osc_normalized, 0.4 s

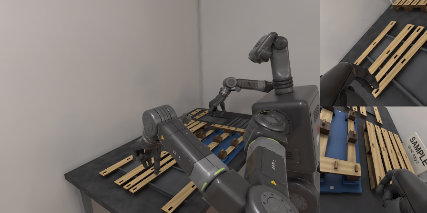R 452 -253 67, -4 2 -100, 50 86 -1, 27, tips 16 18 106, 16 76 108, 6 43 74, -10 40 66, -21 39 59. L 335 452 129, 0 0 -100, -96 29 0, 41, tips 15 -19 125, 24 -75 126, 6 -75 126, -10 -40 66, -21 -39 60. Base. Camera -112 874 502, 65 -71 -27, -75 -66 -8

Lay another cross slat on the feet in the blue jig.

[0.429, -0.343, -0.065, -0.026, -0.021, -0.556, 0.44, 0.000, 0.000, 0.000, 0.000, 0.000, 0.000, 0.000, 0.000, 0.000, 0.000, 0.000, 0.000, 0.000, 0.000, 0.000, 0.000, 0.000, 0.000, 0.000, 0.000, 0.000, 0.14, 0.000, 0.000, 0.000, 0.000, 0.000, 0.000, 0.000, 0.000, 0.000, 0.000, 0.000, 0.000, 0.000, 0.000, 0.000, 0.000, 0.000, 0.000]
